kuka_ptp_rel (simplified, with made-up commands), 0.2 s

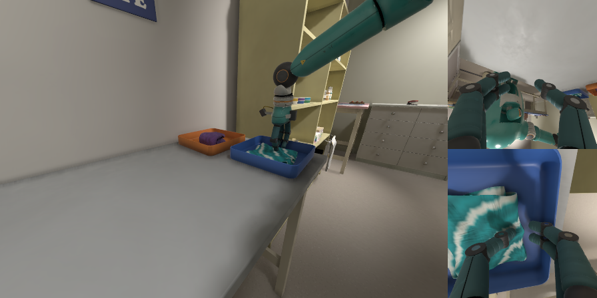R joints 77 108 -86 98 -84 59 -84, 386 -585 26, 2 -13 -99, 4 -99 13, 21, tips 0 -19 145, 12 18 146, -12 18 146. L joints 112 50 -90 35 -47 115 -38, 557 248 199, -48 -35 -80, 61 -80 -2, 40, tips 0 29 145, 12 -28 147, -12 -29 147. Torso joints 428. Base. Head -46 20. Camera 167 -67 203, 65 -68 -34, -72 -70 0

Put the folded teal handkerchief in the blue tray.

R: GRIP(25.5)
R: SET_thumb({thumb_x 0.0, thumb_y -1.9, thumb_z -0.1})
R: SET_middle({middle_x 0.0, middle_y 1.5, middle_z 0.1})
L: GRIP(40.0)
